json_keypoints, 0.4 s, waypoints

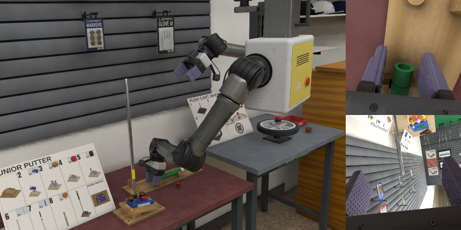R 268 293 564, 37 71 -59, -88 47 0, 94. L 502 251 33, 8 30 -95, 96 -26 0, 42. Base. Camera -487 1378 774, 58 -77 -27, -80 -59 -4
{"right": {"points": [222.8, 207.9, 635.4, 318.1, 266.6, 563.8, 217.4, 320.0, 564.3]}, "left": {"points": [492.7, 215.1, 147.1, 532.4, 242.6, 32.9, 472.2, 259.1, 33.0]}, "base": [0.0, 0.0, 0.000]}

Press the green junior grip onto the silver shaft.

{"right": {"points": [222.8, 208.0, 635.4, 318.1, 266.7, 563.8, 217.4, 320.1, 564.3]}, "left": {"points": [492.8, 215.3, 148.0, 521.2, 245.9, 33.8, 484.1, 256.1, 33.8]}, "base": [0.0, -0.1, 0.000]}
